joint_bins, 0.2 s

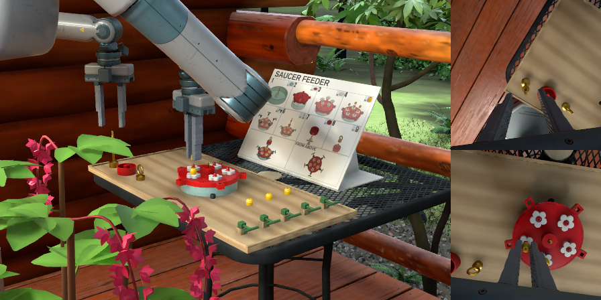R joints 41 27 -56 98 -132 100 77, 560 -152 824, -1 0 -100, -39 -92 1, 16. L joints 65 31 -86 100 -113 85 87, 571 132 876, 0 0 -100, 31 -95 0, 49. Torso joints 820. Camera -816 -1031 1292, 84 48 -27, 50 -87 0

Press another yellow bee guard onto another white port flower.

126 128 127 127 126 125 127 0 128 128 128 128 128 128 128 98 128
